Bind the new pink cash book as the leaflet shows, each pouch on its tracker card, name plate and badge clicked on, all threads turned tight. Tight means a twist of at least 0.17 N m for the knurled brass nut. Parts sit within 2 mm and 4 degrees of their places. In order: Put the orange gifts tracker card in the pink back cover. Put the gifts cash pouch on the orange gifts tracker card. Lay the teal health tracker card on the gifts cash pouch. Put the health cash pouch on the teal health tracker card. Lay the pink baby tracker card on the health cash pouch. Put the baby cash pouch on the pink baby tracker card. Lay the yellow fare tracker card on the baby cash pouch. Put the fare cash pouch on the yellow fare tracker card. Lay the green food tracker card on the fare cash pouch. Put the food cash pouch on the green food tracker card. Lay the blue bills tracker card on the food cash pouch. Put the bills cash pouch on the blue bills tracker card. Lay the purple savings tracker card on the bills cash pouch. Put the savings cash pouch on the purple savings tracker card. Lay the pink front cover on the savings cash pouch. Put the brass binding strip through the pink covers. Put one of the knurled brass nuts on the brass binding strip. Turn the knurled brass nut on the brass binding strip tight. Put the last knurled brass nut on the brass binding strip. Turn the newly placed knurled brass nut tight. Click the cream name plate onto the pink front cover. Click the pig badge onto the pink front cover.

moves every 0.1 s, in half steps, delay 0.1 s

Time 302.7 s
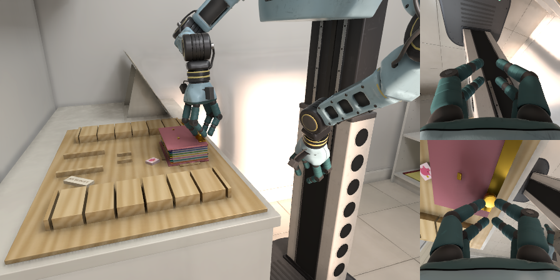C520 R492566441505600494582499558014t518485630i519515630m481510629r481491629e481504520 L567598438512588545438471573019t519518631i519482631m481482631r481518631e581504355

hold
hold
R500500502500500500500
hold
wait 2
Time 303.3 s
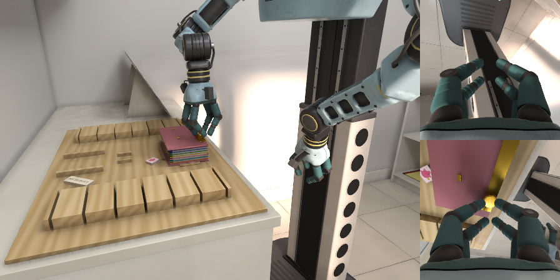C520 R492566441505600495582499557013t518485630i519515630m481511629r481491629e481504520 L567598438512588545438471573019t519518631i519482631m481482631r481518631e581504355

R500500502500500500500
hold
Rt501505499i500494499m500498500r500502500
hold
Ri500495499
Rt500499500i500500499m500503501r500496501
R502502502t500493501i500507501m500510502r500489502
